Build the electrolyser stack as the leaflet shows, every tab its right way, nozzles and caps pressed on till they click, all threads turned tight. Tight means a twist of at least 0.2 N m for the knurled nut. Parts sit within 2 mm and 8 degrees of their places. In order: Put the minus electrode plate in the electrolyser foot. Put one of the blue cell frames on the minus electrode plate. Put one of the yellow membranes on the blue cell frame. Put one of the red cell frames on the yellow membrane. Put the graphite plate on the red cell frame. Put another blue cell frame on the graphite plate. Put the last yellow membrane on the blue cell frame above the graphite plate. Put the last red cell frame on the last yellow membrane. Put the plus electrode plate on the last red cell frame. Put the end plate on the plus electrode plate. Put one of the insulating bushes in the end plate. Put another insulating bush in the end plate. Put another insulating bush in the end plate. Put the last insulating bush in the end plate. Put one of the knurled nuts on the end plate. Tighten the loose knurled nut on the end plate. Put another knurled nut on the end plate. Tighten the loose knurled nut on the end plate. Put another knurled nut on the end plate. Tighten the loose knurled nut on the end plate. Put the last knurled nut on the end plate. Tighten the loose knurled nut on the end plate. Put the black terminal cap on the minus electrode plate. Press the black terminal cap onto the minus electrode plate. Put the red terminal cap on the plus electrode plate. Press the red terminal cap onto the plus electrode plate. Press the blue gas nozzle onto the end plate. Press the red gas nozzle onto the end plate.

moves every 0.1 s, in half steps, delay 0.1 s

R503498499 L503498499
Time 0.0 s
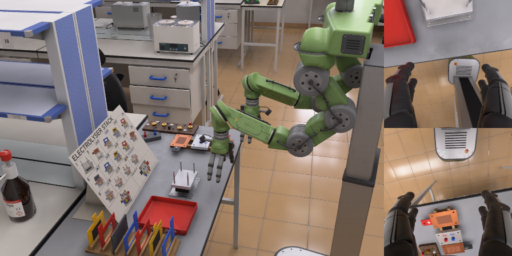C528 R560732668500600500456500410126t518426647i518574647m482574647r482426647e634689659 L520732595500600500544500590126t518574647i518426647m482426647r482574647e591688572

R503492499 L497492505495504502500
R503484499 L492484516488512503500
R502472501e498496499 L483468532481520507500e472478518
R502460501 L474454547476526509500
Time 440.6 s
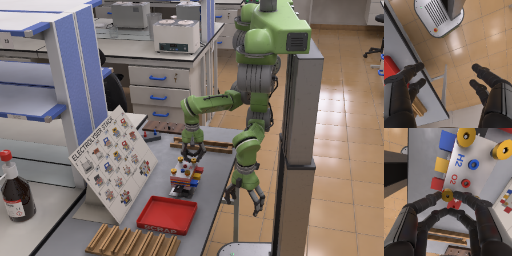C528 R493737625501600506402500519018t518482647i518517646m482506643r482494643e551682671 L538734540500600500578500438093t518554647i518446647m482445646r482555647e559686612

R514500493501614498500t500516493i500479491m500490495r500510495e498496499
R513500491501614498500e500498500
R510500489500606500500e500498500
R505500494500568500500
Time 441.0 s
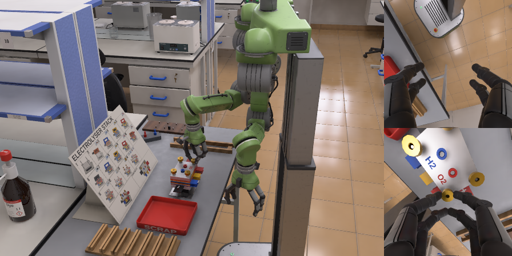C528 R496737624506600503448500585018t518482647i518517646m482506643r482494643e551681671 L537734540500600500578500438093t518554647i518446647m482445646r482555647e559686612

R503500499500526500500t501514495i500481493m500493497r500508497
R502500501t501513495i499483493m500495497r500506497
Rt501515494i499481492m500492496r500508496
Rt500512496i500484494m500493497r500507497
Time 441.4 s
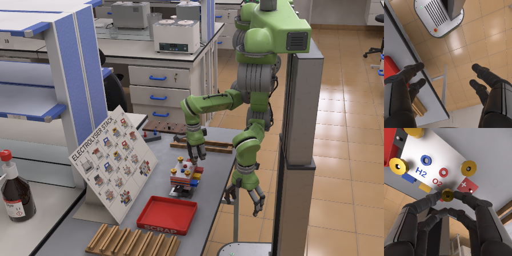C528 R496737623506600502466500594019t518482647i518517647m482506643r482494643e551681671 L538734540500600500578500438093t518554647i518446647m482445646r482555647e559686612

Rt500504499i500495498m500497499r500502499
Rt500499500i500501500m500501500r500499500
Rt500499500i500501500m500501500r500498500
R502500501t500498500i500502500m500502500r500498500
Rt500498500i500502500m500502500r500498500
Rt500497500i500503500m500503500r500497500
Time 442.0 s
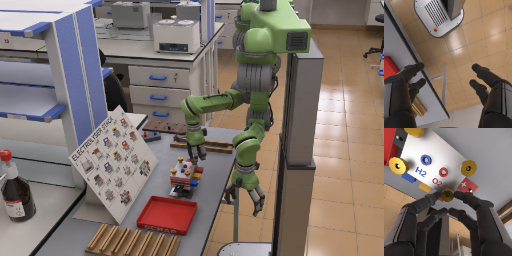C528 R496737623506600502466500594024t518480647i518519647m482508643r482492643e551681671 L538734540500600500578500438093t518554647i518446647m482445646r482555647e559686612

Ri500502500m500503501r500497501
Rt500500499i500501500m500508502r500492502
Rm500509503r500491503
R500498500500496500500m500509502r500492502
R501498503500478500500t500501500r500495501
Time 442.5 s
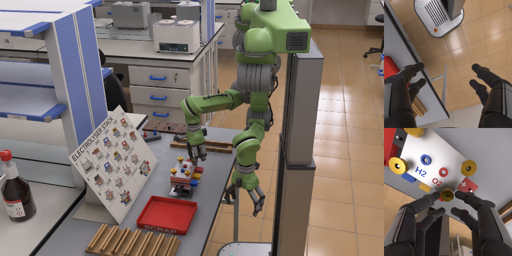C528 R496737623507600502466500594027t518478646i518521647m482515645r482485645e551681671 L537734540500600500578500438093t518554647i518446647m482445646r482555647e559686612

R499498506500454500500m500503501
R491500505500420500500m500502501r500498501
R484500501500394500500
R485500500500384500500e491528491 Le500498500
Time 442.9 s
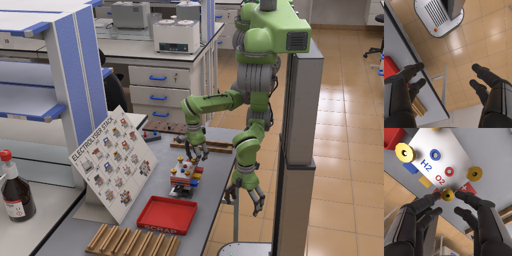C528 R495737624505600505429500571026t518479646i518521647m482521647r482480647e550683670 L538734540500600500578500438093t518554647i518446647m482445646r482555647e559686612

R488500501500380500500e495532496 Le500496500
R490500502500380500500e498516499 Le500508500
R491498500500380500500
R492500498500380500500
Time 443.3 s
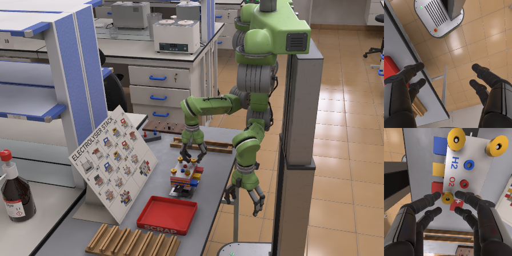C528 R492737624500600507400500502026t518479646i518521647m482521647r482479647e549687669 L537734540500600500578500438093t518554647i518446647m482445646r482555647e559686612

R494498495500380500500
R494500495500382500500
R494500493500382500500
R497500492500380500500
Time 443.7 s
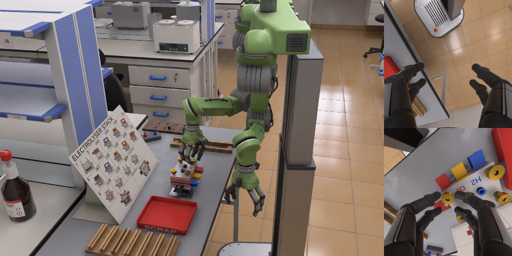C528 R490737623495600505435500424026t518479646i518521647m482521647r482479647e550691670 L538734540500600500578500438093t518554647i518446647m482445646r482555647e559686612

R500500491500380500500
R502500492500380500500
R503500493500380500500
R504498491500380500500
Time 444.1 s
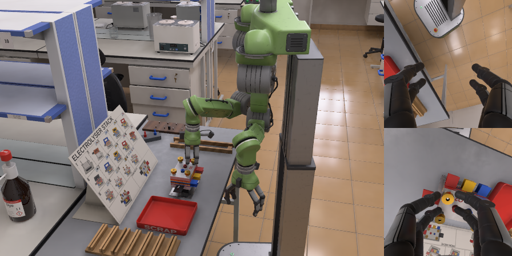C528 R490737621493600499517500401026t518479646i518521647m482521647r482479647e550695670 L537734540500600500578500438093t518554647i518446647m482445646r482555647e559686612

R506498492500380500500
R507500494500382500500
R510500498500382500500
R510500498500380500500
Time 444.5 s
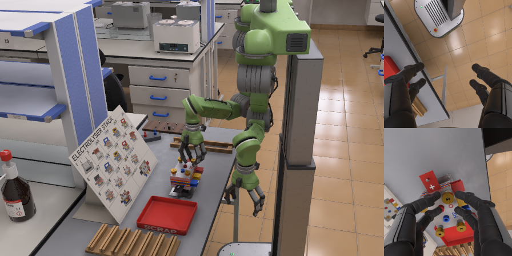C528 R491737619497600494587500450026t518479646i518521647m482521647r482479647e549698670 L537734540500600500578500438093t518554647i518446647m482445646r482555647e559686612

R511500501500380500500
R510500502500380500500e495494497
R509498504500382500500
R509498504500382500500
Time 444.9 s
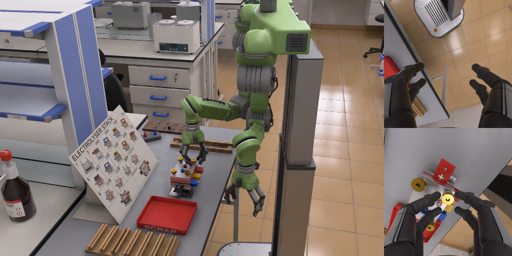C528 R493737619502600494593500536026t518479646i518521647m482521647r482479647e548699669 L537734540500600500578500438093t518554647i518446647m482445646r482555647e559686612

R510500507500380500500
R514500509500380500500
R515498509500390500500
R513498506500430500500
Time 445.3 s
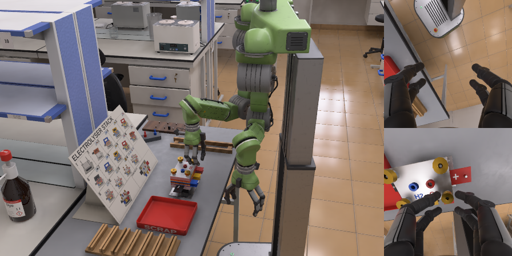C528 R496737621507600498522500598026t518479646i518521647m482521647r482479647e548699668 L537734540500600500578500438093t518554647i518446647m482445646r482555647e559686612

R505500503500474500500
R502500501
hold
Rt500502501i500497500m500497500r500504500
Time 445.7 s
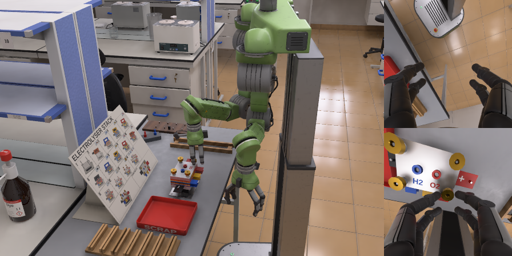C528 R497736621507600500501500600026t518479646i518521647m482521647r482479647e548699669 L538734540500600500578500438093t518554647i518446647m482445646r482555647e559686612

Rt500504501i500494500m500495500r500506500
R500500500t500505500m500494500r500506500
Rt500501500i500499500m500494500r500506500
Rt500503499i500496499m500498499r500502499
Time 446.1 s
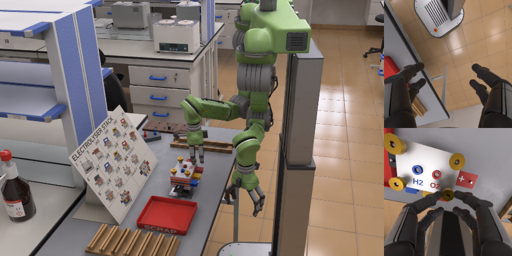C528 R497736621507600500502500600021t518482647i518519648m482516647r482484647e548698669 L537734540500600500578500438093t518554647i518446647m482445646r482555647e559686612

Rt500512495i500483493m500487494r500514494
Rt500521491i500471487m500476488r500524487
Rt500525488i500466482m500472485r500528484
R500500500500502500500t500524489m500480489r500521488
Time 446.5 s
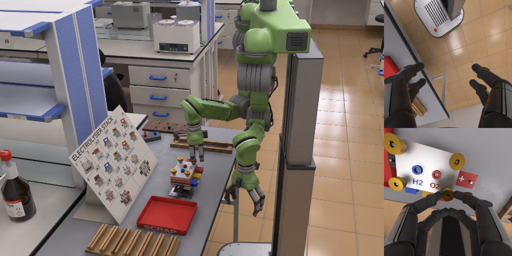C528 R497737621507600500502500600018t518483647i518517647m482506643r482495643e548699668 L537734540500600500578500438093t518554647i518446647m482445646r482555647e559686612

R500500500500514500500i500467483
R501498498500528500500t500523490i500468484r500519489
R500500496500544500500t501522490i500469484m500482490r500519490
R499500493500558500500
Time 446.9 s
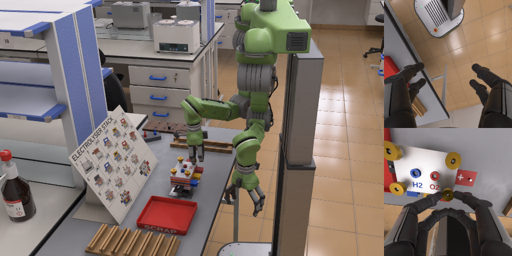C528 R497737621507600499516500599018t518483647i518517647m482505642r482495643e548698669 L538734540500600500578500438093t518554647i518446647m482445646r482555647e559686612

R497498492500566500500i500470485m500483491r500518490
R497500492500568500500t500521490
R494500493500566500500t500521491i500471486r500517491
R494500493500566500500m500484491
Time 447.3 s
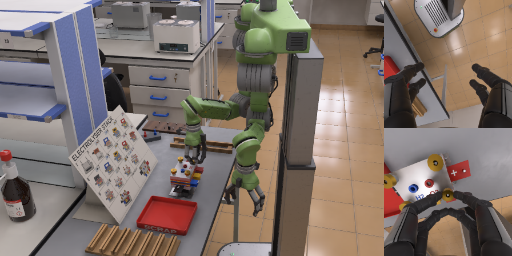C528 R496737619506600496564500577018t517483647i518517647m482506643r482495643e548697669 L537734540500600500578500438093t518554647i518446647m482445646r482555647e559686612

R494498493500566500500
R494500495500566500500
R491500496500568500500
R491500496500568500500t502520491i499472487m500485492r500516491
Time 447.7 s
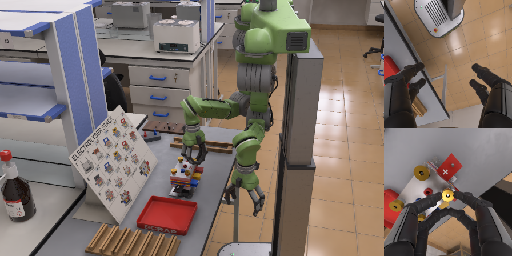C528 R494737617503600494593499538018t517483647i518517647m482506643r482495643e548695669 L537734540500600500578500438093t518554647i518446647m482445646r482555647e559686612

R493500497499568502500i499472487
R492500498499568502500i499472487r500515492
R489500504502566501500i499472487
R490500507502566501500t502519492i499473487
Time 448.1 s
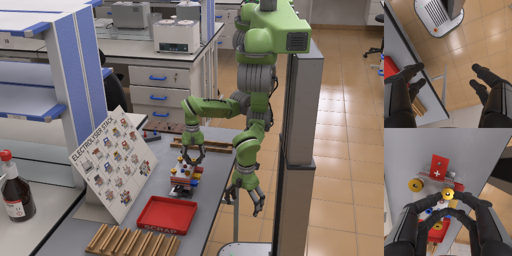C528 R492737616500600493600500496018t517483647i518517647m482506643r482495643e549694669 L538734540500600500578500438093t518554647i518446647m482445646r482555647e559686612

R491500509500568500500
R504500506500480500500i499474488m500486493
Ri499475488
Ri499474488
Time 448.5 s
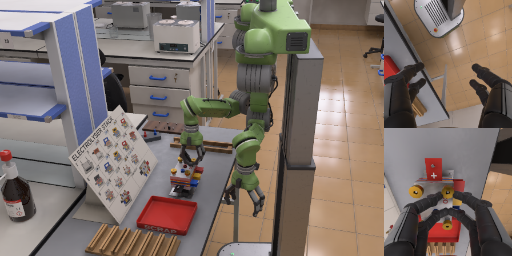C528 R491737615499600492599500484016t518485647i518516646m482506643r482495643e549693669 L537734540500600500578500438093t518554647i518446647m482445646r482555647e559686612

R503500508i499474488
Ri499474488
Ri499474488
R501500503500500500500t500517492i499475488r500514493
Ri499475488
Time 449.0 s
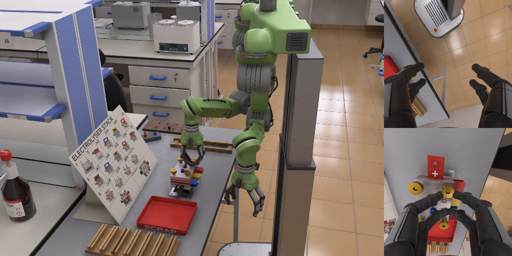C528 R491737615499600492599500485015t518485646i518516646m482506643r482495643e548693669 L537734540500600500578500438093t518554647i518446647m482445646r482555647e559686612

R502498505i499475488
Ri499475489
R502500501500500500500i499475489
Ri499475489
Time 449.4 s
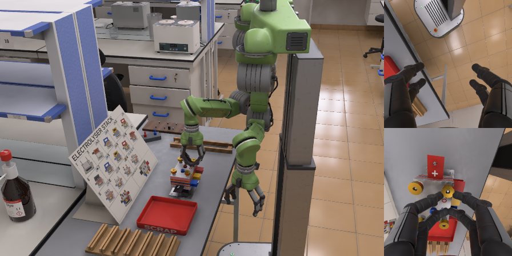C528 R491737615499600492599500485015t518485646i518516646m482506643r482495643e548693669 L537734540500600500578500438093t518554647i518446647m482445646r482555647e559686612

Rt501516493i498475488
Rm500487493r500513493
Rt501513494i500481491m500490494r500510494
Rt500505498i500492497m500497498r500503498
Rt500499500i500501500m500502500r500498500
Rt500499500i500501500m500503500r500497500
Rt500499500i500501500m500504500r500496500
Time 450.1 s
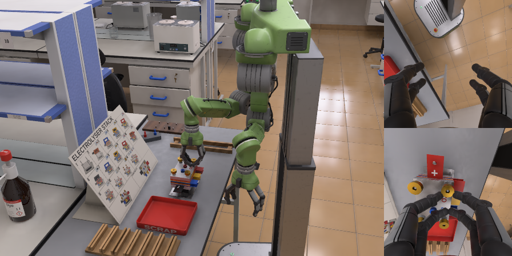C528 R491737615499600492599500485017t518484646i518517647m482507643r482493643e548693669 L537734540500600500578500438093t518554647i518446647m482445646r482555647e559686612

R501500503t500498499i500501499
Rt500496500i500504500m500506501r500494501
Rt501495500i500504500m500509503r500490503
Ri500504500m500509503r500490503
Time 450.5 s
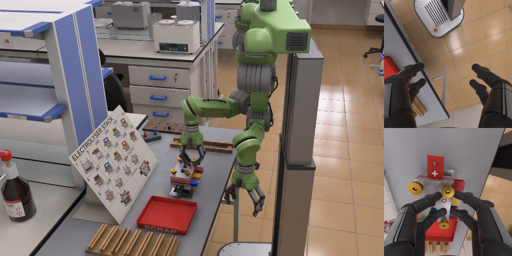C528 R491737615499600492599500485024t518480646i518520646m482514644r482487644e548693669 L537734540500600500578500438093t518554647i518446647m482445646r482555647e559686612

Rt501499500i500501500m500507502
R502498501500498500500t500501500m500504501r500496501
R507500510503478499500
R510500520504462500500
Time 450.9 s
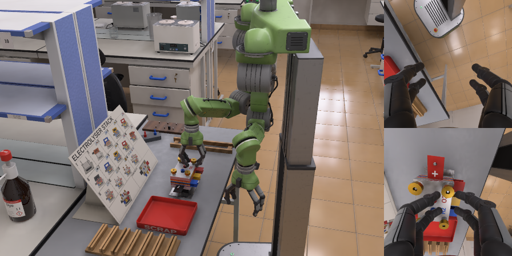C528 R491737615499600492599500487027t519479646i518522646m482520646r482480646e548693669 L537734540500600500578500438093t518554647i518446647m482445646r482555647e559686612

R508500517502470501500
hold
R502500501
R502500501500500500500
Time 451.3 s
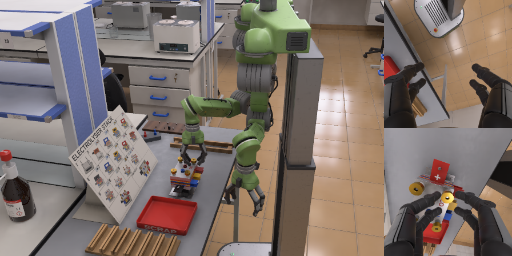C528 R493737618500600493600500504026t518479646i518521646m482521646r482479646e550694670 L538734540500600500578500438093t518554647i518446647m482445646r482555647e559686612

hold
R501500498t500501500i500498500m500499500r500501500
R500500496t500504500i500496500m500496500r500504500
R499498493i500496500
Rt500499500i500496500r500504500
Ri500501500m500496500r500504500
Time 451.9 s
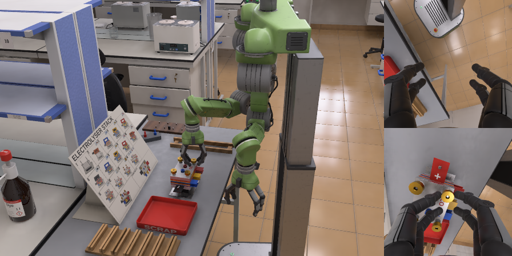C528 R492737617500600494600500504022t518481647i518519647m482518646r482482646e549694669 L537734540500600500578500438093t518554647i518446647m482445646r482555647e559686612

Rr500504501
Rm500496500r500504500
Rt500503499i500494498m500497499r500504498
R500500500500502500500t500513495i500480492m500484493r500516492
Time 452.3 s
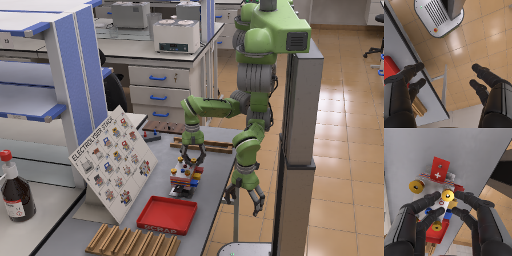C528 R492737617500600493600500504025t518479646i518520647m482514646r482486647e549694669 L538734540500600500578500438093t518554647i518446647m482445646r482555647e559686612

R500500500500512500500t500522491i500469485m500473485r500527485
R497500501500526500500t500523489i500465481m500472483r500528483
R495500502500544500500t500523489i500466482m500477486r500523486
R493498501500556500500
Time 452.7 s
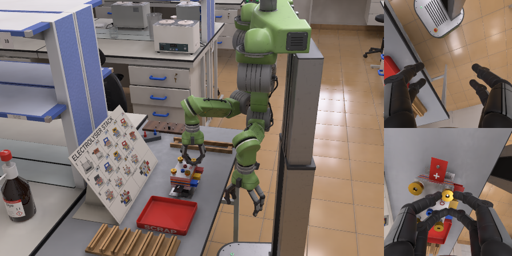C528 R492737617500600493600500495018t518483645i518516645m482506642r482496642e549693669 L537734540500600500578500438093t518554647i518446647m482445646r482555647e559686612

R492498503500562500500
R492498503500564500500
R503498495500478500500
hold
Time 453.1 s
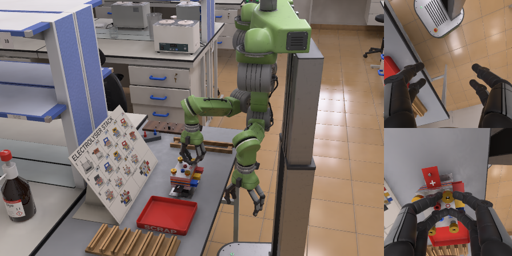C528 R491737619498600495589500454016t518483645i518516645m482506642r482496642e549692670 L538734541500600500578500438093t518554647i518446647m482445646r482555647e559686612

hold
hold
hold
hold
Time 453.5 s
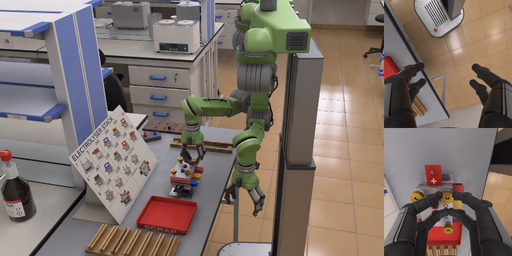C528 R492737618499600495596500473016t519483645i518515645m482506642r482496642e549692670 L538734540500600500578500438093t518554647i518446647m482445646r482555647e559686612

R501500498500500500500
hold
hold
hold
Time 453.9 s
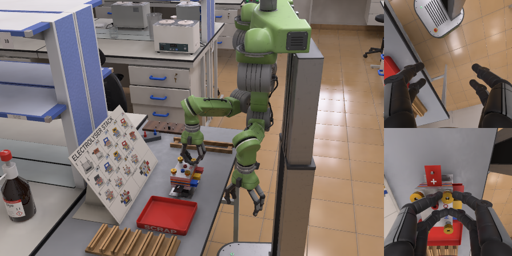C528 R492737618499600495596500472016t519483645i518515645m482506642r482496642e549692670 L538734540500600500578500438093t518554647i518446647m482445646r482555647e559686612

R500500500500500500500
hold
R501500498m500478486r500522486
Ri500468483
R500500500500500500500r500521487
Rm500479487r500520487
Rm500480487
Rr500519487
Rt500519492i500472486m500484489r500515489
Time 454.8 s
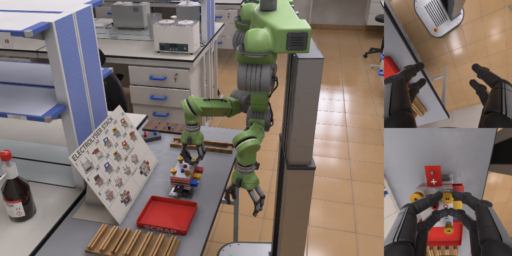C528 R492737618499600495596500472016t519484645i518515645m482506642r482495641e549692670 L538734540500600500578500438093t518554647i518446647m482445646r482555647e559686612

Rt500508497i500488495m500496496r500504496
Rt500499500i500500501m500506501r500495501
R499496497497498501500t500499500i500501500m500507501r500494501
R499490493495498502500
R499482493m500502501r500498501
R498476495497498501500t500500501i500497499m500509504r500490504
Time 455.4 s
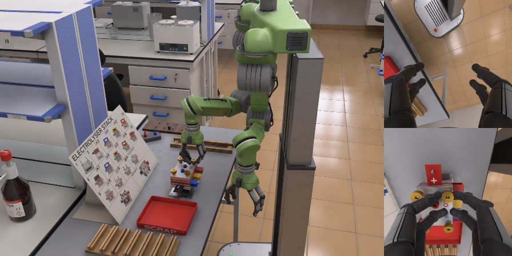C528 R491736618498600493596500473021t519481646i518518646m482512642r482490642e550692670 L538734540500600500578500438093t518554647i518446647m482445646r482555647e559686612

R499484497t500503499i500492498m500503502r500497502
R500494500t500504499i500492498m500499501r500500501
Rt500499501i500504501m500504502r500494502
Rr500494502
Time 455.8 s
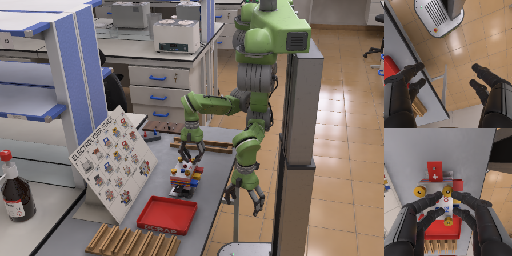C528 R491733617498600492596500474013t519483645i518512645m482516645r482486644e549691669 L537734540500600500578500438093t518554647i518446647m482445646r482555647e559686612

R501500503t500498501i500507502m500505502
R497496516497504501500r500498501
R491490533496508500500m500499500r500500501
R480488561496514500500m500499500
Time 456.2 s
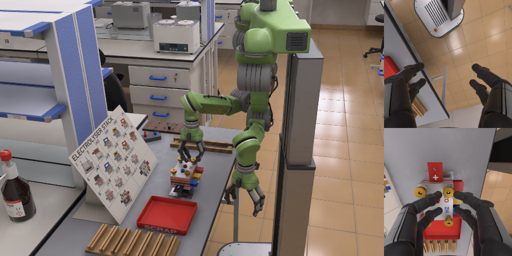C528 R491733618498600492596500473021t519482646i518519646m482520647r482480646e550691670 L537734540500600500578500438093t518554647i518446647m482445646r482555647e559686612

R470486588494518499500r500501500
R464492607496522500500m500499500r500501500
R461500617502526501500
R461506623507526499500
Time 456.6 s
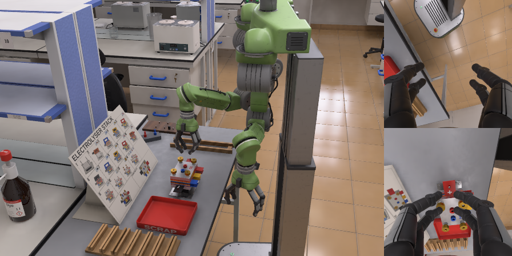C528 R484730638496599487591498459021t519482646i518519646m482519647r482481647e554690675 L538734540500600500578500438093t518554647i518446647m482445646r482555647e559686612

R461510623510526498500
R459514622512528499500
R462516621513528500500
R463518622513528500500
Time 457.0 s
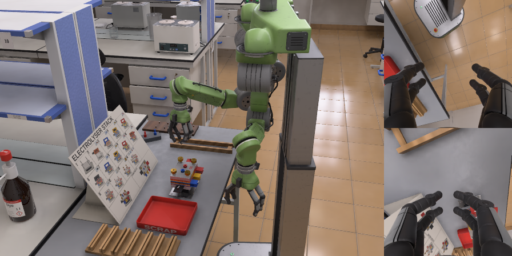C528 R476732661496600492582499443021t519482646i518519646m482518647r482481647e552691675 L538734540500600500578500438093t518554647i518446647m482445646r482555647e559686612

R463518624512528499500
R463518624512528499500e454516514 Le500498500
R465518623511528501500
R465520623509528500500
